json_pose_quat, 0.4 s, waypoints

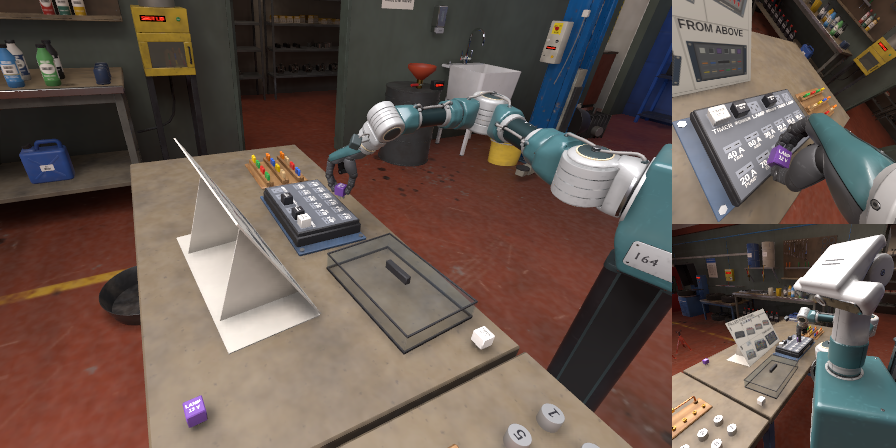R 225 -665 112, 0 1 -100, 19 -98 -1, 23, tips 15 25 124, 24 63 126, 6 64 125, -10 42 56, -22 42 51. Base. Camera 873 -64 545, -62 -58 -53, -71 71 5
{"arm": {"position": [0.225, -0.665, 0.112], "rotation": [0.005, -0.995, -0.095, 0.001], "gripper": 0.023, "thumb": [0.015, 0.025, 0.124], "index": [0.024, 0.063, 0.126], "middle": [0.006, 0.064, 0.125], "ring": [-0.010, 0.042, 0.056], "little": [-0.022, 0.042, 0.051]}, "base": [0.000, 0.000, 0.000]}

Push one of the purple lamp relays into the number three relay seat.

{"arm": {"position": [0.269, -0.702, 0.113], "rotation": [0.004, -0.948, -0.318, -0.003], "gripper": 0.009, "thumb": [0.017, 0.041, 0.120], "index": [0.022, 0.053, 0.123], "middle": [0.006, 0.057, 0.122], "ring": [-0.010, 0.041, 0.057], "little": [-0.021, 0.041, 0.052]}}
